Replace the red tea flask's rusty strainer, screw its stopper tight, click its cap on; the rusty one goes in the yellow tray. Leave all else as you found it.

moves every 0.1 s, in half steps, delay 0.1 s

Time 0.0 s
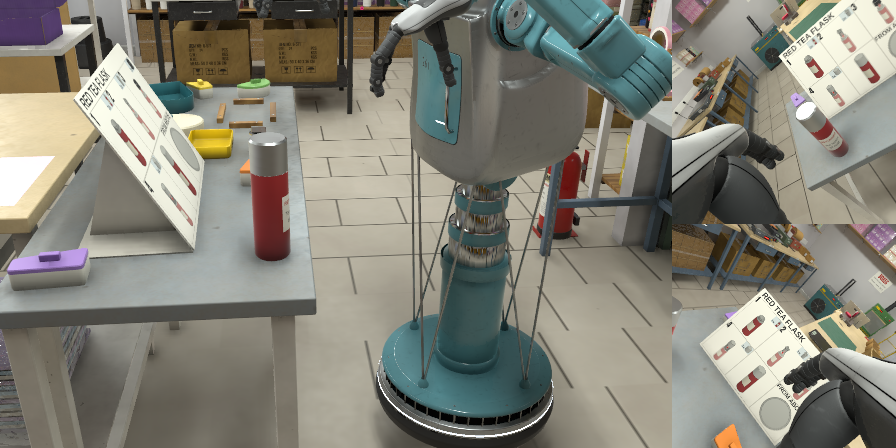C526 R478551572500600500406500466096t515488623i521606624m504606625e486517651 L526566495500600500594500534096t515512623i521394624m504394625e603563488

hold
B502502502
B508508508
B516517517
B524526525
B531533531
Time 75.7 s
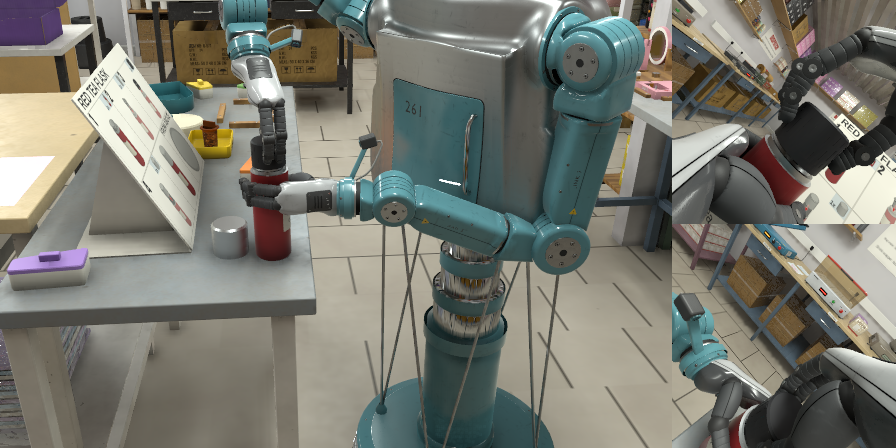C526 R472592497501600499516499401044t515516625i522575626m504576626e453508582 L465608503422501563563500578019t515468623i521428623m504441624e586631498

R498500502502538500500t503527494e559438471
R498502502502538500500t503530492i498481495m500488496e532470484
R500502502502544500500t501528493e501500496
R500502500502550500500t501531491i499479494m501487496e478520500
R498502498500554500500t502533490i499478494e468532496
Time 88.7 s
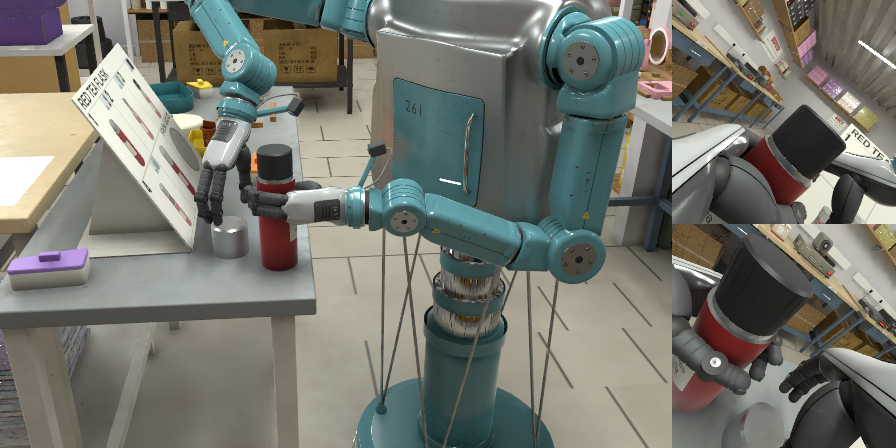C526 R455617499501600501457501410072t515503624i521591625m504590626e438540583 L468608495422501563563500578019t515469623i521429624m504441624e590631490

hold
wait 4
R500516498
R500534498498500502500
R500546500
R500548502
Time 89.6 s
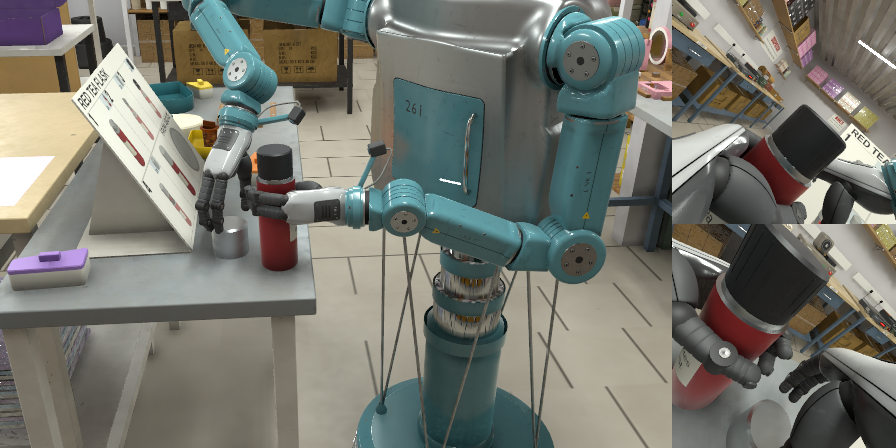C526 R455623499500600500457500410072t515503624i521591625m504590626e437544582 L468608495422501563563500578019t515469623i521429624m504441624e590631490

R500542500
R500530500
R500516500
hold
hold
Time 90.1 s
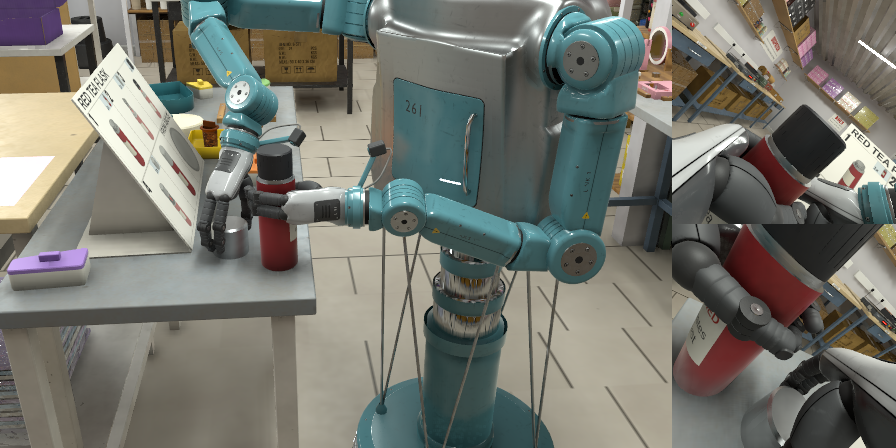C526 R455630499500600500457500410072t515503624i521591625m504590626e436549581 L468608495422501563563500578019t515469623i521429624m504441624e590631490

hold
Rt500506500i500495500m500495499
Rt500511500i500489500m500489499
Rt500512500i500488500m500488500
Rt500511500i500488500m500488500
Rt500498500i500488500m500501500
Rt501511499i499495499m500497499
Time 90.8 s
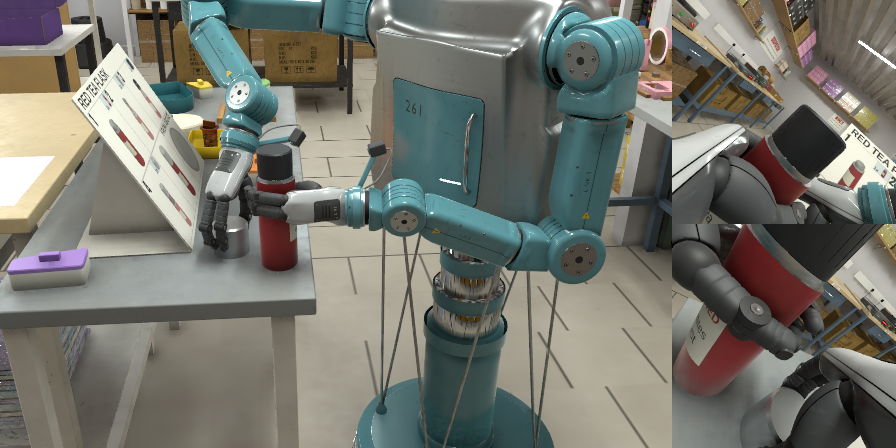C526 R455630499500600499457499410053t515510625i522578626m504580626e436549581 L468608495422501563563500578019t515469623i521429624m504441624e590631490

Rt502525496i499489498m500494498
Rt503537492i499483496m500489498
R500490500t502533493e500484500
R500470500t502534492i499478495m501486497
R497444504
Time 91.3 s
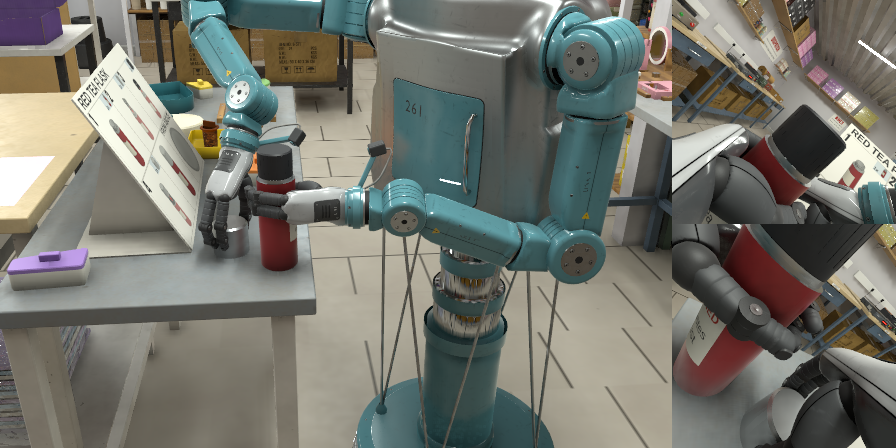C526 R455628499500600499457499410051t516513624i521578626m504580625e436547581 L468608495422501563563500578019t516469623i521429624m504441624e589632490

R495418507
R492402511
R492396511e518438536
R497396507e520436532
R503396505e522442525 Lm500508498
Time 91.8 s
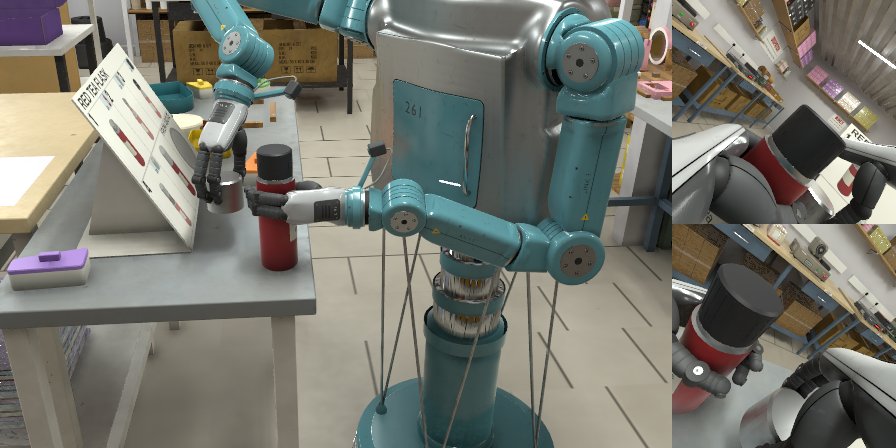C526 R453605501500600499457499410051t516513624i521578625m504579625e440532590 L468608495422501563563500578019t516469623i521429624m504441624e589631490

R511396496e522448512
R519398487e522448500
R535408478e524448480
R553422467
R569450458
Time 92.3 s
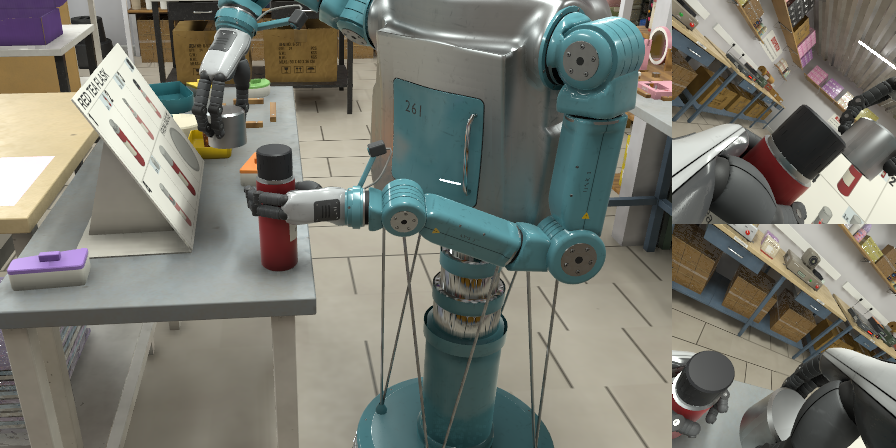C526 R459579498500600499457499410051t516513624i521578625m504579625e446518588 L468608495422501563563501578019t516469623i521429624m504441624e589631490

R578484452
R569510458e522472429
R544526474
R521524488t501535491m500487497
hold
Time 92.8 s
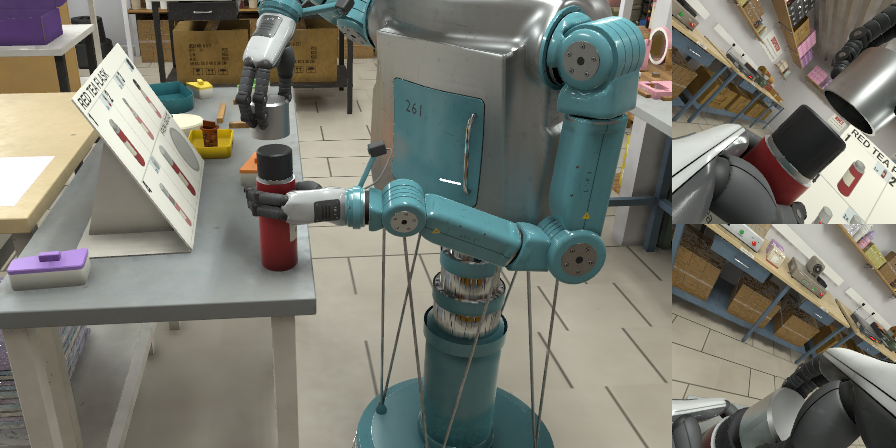C526 R475578489500600500457500410051t515513624i521578625m504579625e450512574 L468608495422501563563501578019t515469623i521429624m504441624e590631490

hold
hold
R500514498
R501528496
R500540498
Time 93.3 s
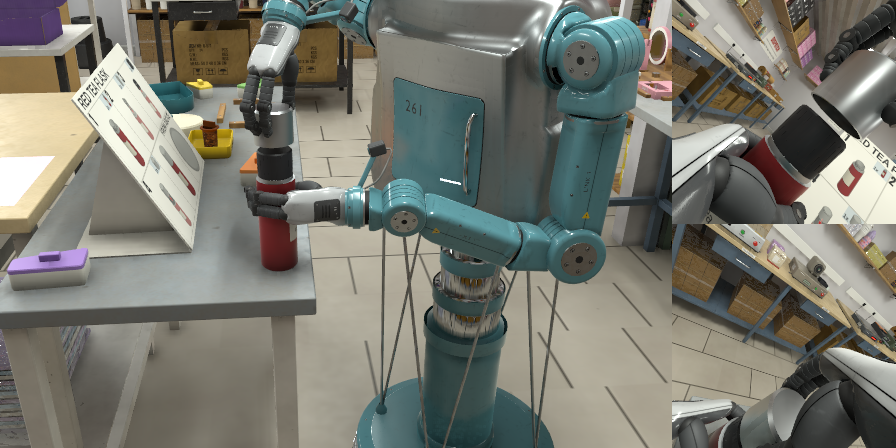C526 R475581488500600500457500410050t515513624i521578625m504579625e450514572 L468608495422501563563501578019t516469623i521429624m504441624e590631490

R500544500
R500544500 Lm501509496
R498538500e496512487
R500528500
R500520500
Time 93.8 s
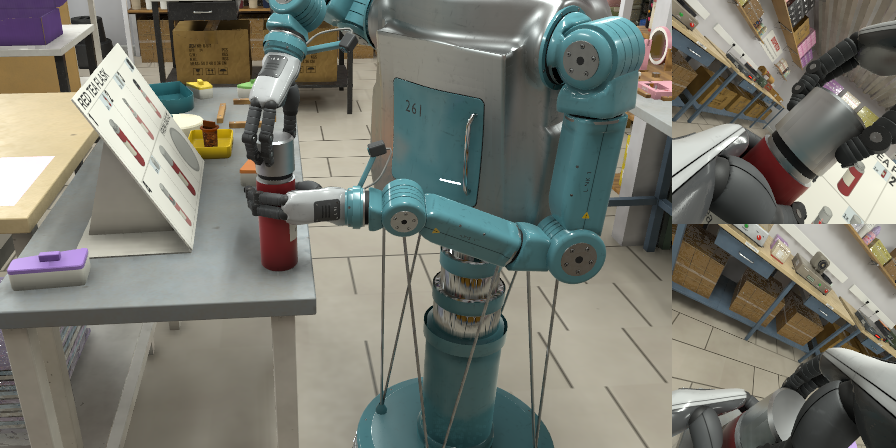C526 R475592488500600500457500410050t515513624i521578625m504579625e448518569 L468608495422501563563500578019t516469623i521429624m504441624e589632490

R500518500
R500516500
R500518502502500500500
R498520502
hold
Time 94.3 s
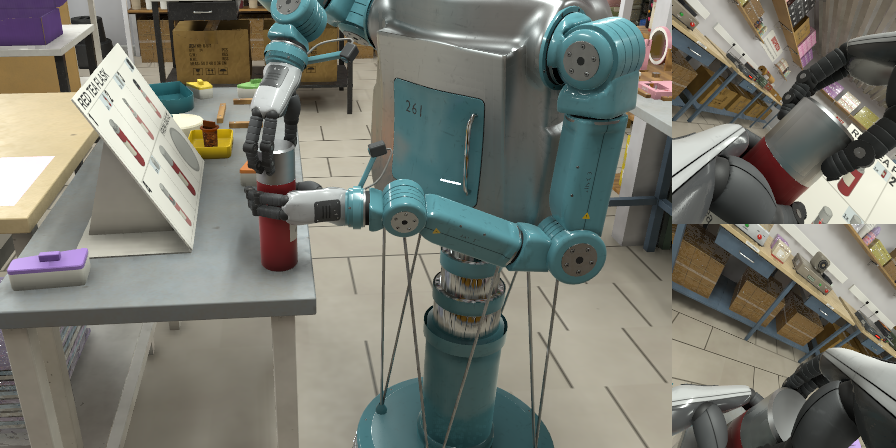C526 R475593488499600499457499410050t515512624i521577625m504579625e448519568 L468608495422501563563500578019t516469623i521429624m504441624e590631490

hold
R498512502t503535492
R498504502
R498498502
R498494502
R500492502
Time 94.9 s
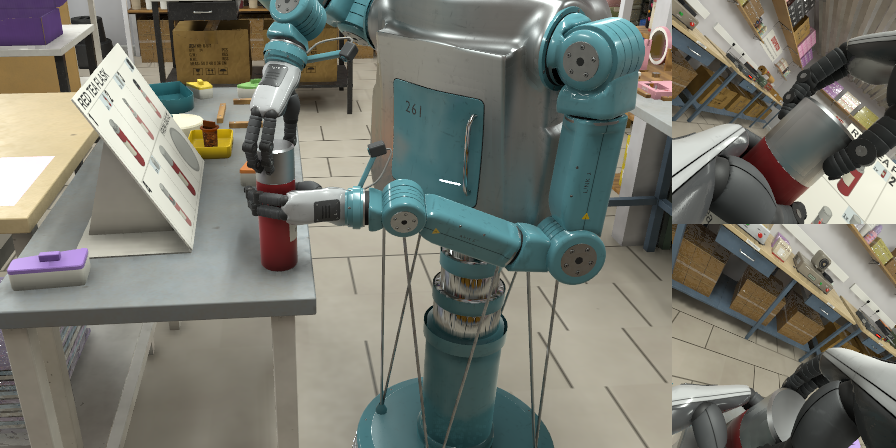C526 R475593488500600500457500410051t515513624i521577625m504579625e448519568 L468608495422501563563500578019t516469623i521429624m504441624e589632490

hold
hold
hold
R500500498t502526495i500483497m501490498 Lt500483495i500505499m500506498
R500502500t500509499i500494499m500497499 Lt500494499i500502500m500502500
R500502500t500499500i500501500m500501500 L500502500t500501500i500499500m500499500
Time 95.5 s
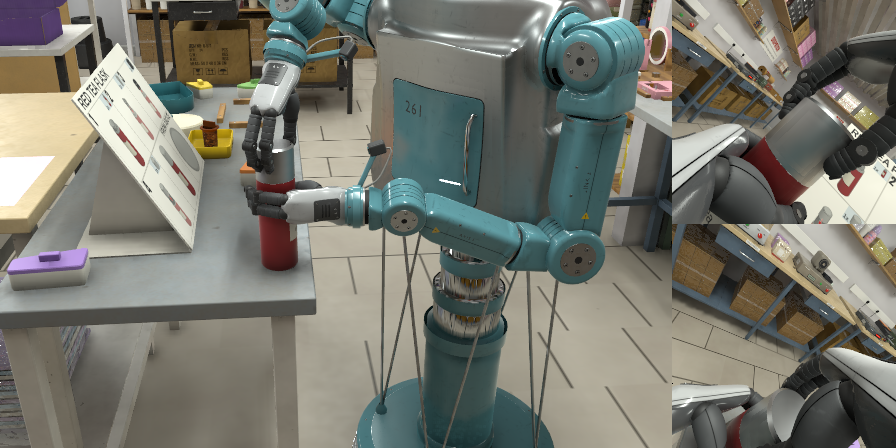C526 R475593488500600500457500410052t515512624i521578625m504580625e448519568 L468608495422502563563500578021t515470623i521428623m504440624e589631490

Rt500499500i500501500m500501500 Lt500501500i500498500m500499500
Rt500499500i500502500m500502500 Lt500500499i500498500m500499499
Rt500499500i500502500m500503500 Lt500500499i500498501m500498500
Rt500495500i500506500m500506500 Lt500505500i500494501m500492500
R500498500t500490500i500511500m500510500 Lt500515501i500486501m500481501
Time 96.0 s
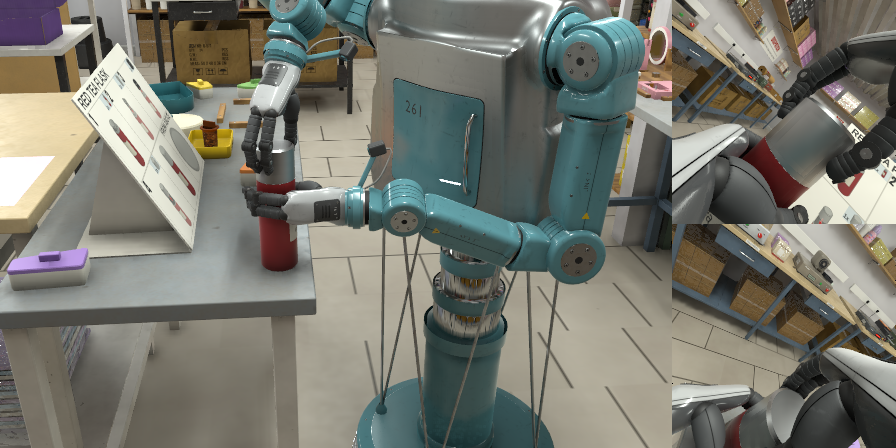C526 R475593488500600500457500410062t515507624i521583625m504585625e447519568 L468608495422502563563500578032t515475623i521422624m504434624e589631490

R500486500t500490500i500512500m500511500 Lt500523501i500478500m500481501
R500470500t500494500i500508500m500507500 L502500498t500522501i499475499m500478501
R500450500e513472517 L517498487t500519500m500479500
R500438500t500501500e516468521 L534496474t500513500i500494500m500483500
R500430500t500501500e516472521 L551492459
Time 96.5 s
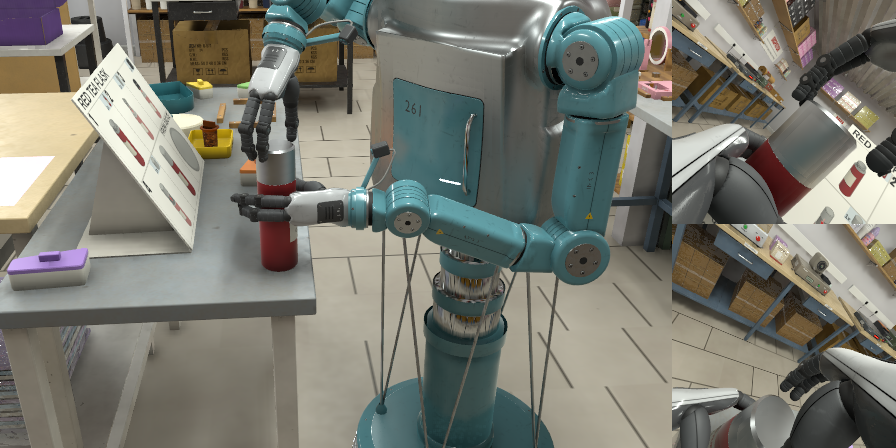C526 R475581488500600500457500410079t515500624i521593625m504593625e450514571 L473608491422502563563500578090t515504624i521395624m504402625e593631487

R500434500e514476521 L561492449i500503501
R500446500 L565490445i500503501
R500464500 L565490447i500504500
R500482500 L553492457i500503500
R500494500 L539496469i500502500
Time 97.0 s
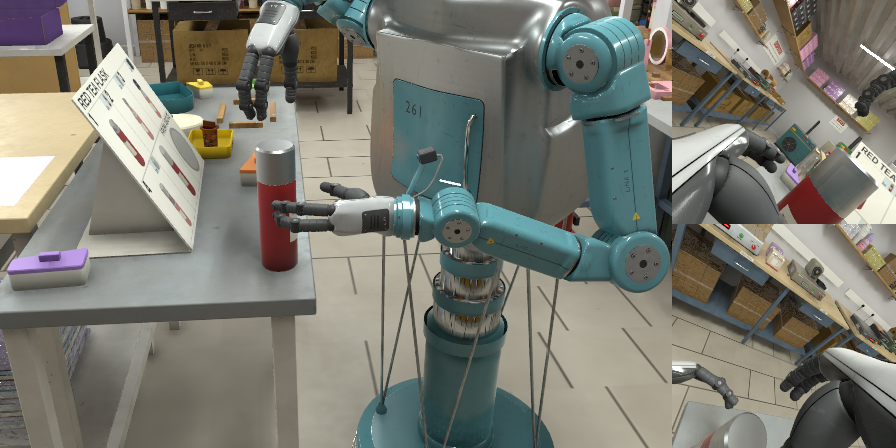C526 R475571488500600500457500410078t515500624i521593625m504593625e452510575 L488606479422502563563500578091t515506624i521400625m504401625e610627474

L519498483
hold
L500498500
hold
hold
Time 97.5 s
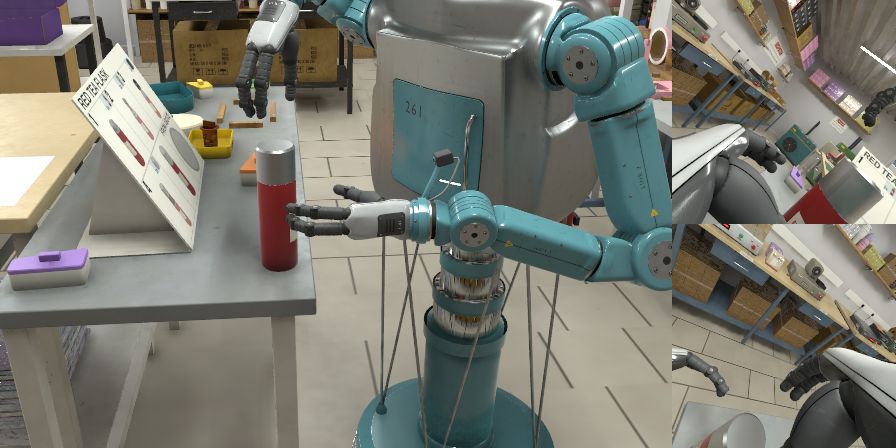C526 R475571488500600500457500410078t515500624i521593625m504593625e452510575 L491605477422501563563500578090t515506624i521401625m504401625e613625471

hold
hold
hold
hold
hold
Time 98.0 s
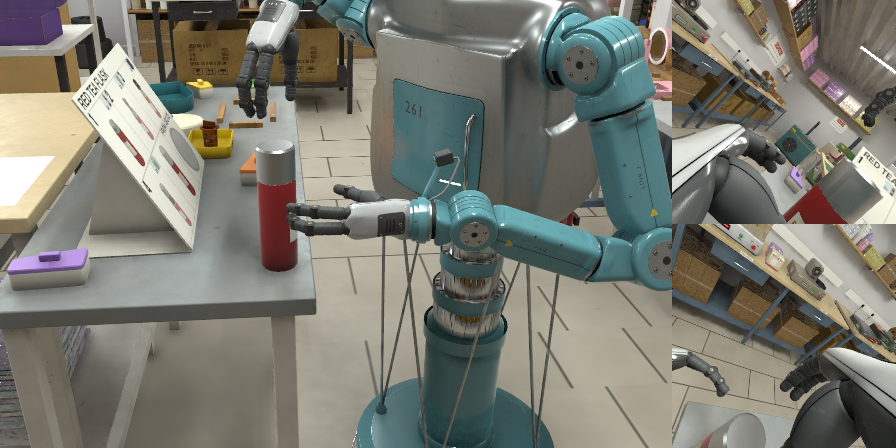C526 R475571488500600500457500410078t515500624i521593625m504593625e452510575 L491605477422501563563501578090t515506624i521401625m504401625e613625471

hold
hold
hold
hold
hold
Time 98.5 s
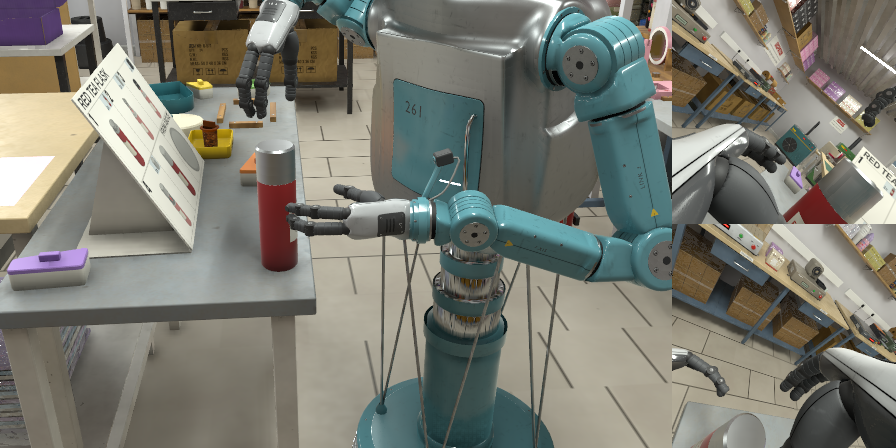C526 R475571488500600500457500410078t515500624i521593625m504593625e452510575 L491605477422501563563501578090t515506624i521401625m504401625e613625471

done
